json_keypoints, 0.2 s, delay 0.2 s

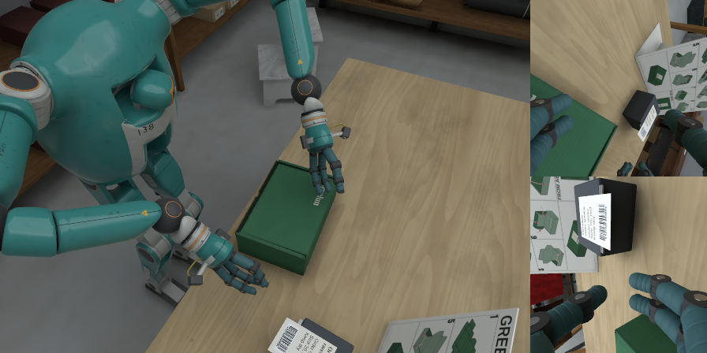R 594 -247 917, 81 6 -58, -58 -5 -81, 20, tips 0 -20 143, 12 18 145, -12 17 145. L 641 23 973, 56 -52 -65, 47 -44 76, 88, tips 0 53 146, 12 -52 147, -12 -52 147. Base. Camera 795 -555 1674, -33 57 -75, 88 48 -1
{"right": {"points": [496.4, -254.5, 987.1, 605.3, -245.7, 933.6, 582.1, -247.7, 901.0], "thumb": [0.0, -19.5, 143.4], "index": [11.5, 17.7, 145.1], "middle": [-11.5, 17.4, 145.2]}, "left": {"points": [574.1, 85.5, 1050.5, 666.6, -0.9, 1014.4, 615.3, 46.6, 931.7], "thumb": [0.0, 53.4, 145.7], "index": [11.5, -52.3, 146.5], "middle": [-11.5, -51.9, 146.8]}, "base": [0.0, 0.0, 0.000]}

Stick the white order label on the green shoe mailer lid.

{"right": {"points": [506.0, -300.9, 961.6, 624.6, -290.4, 933.2, 604.4, -292.7, 889.3], "thumb": [0.0, -23.5, 145.4], "index": [11.5, 21.7, 146.1], "middle": [-11.5, 22.4, 146.2]}, "left": {"points": [553.3, 87.8, 1053.4, 650.6, 6.5, 1017.8, 596.9, 50.9, 934.8], "thumb": [0.0, 53.4, 145.6], "index": [11.5, -52.4, 146.4], "middle": [-11.5, -52.4, 147.0]}}
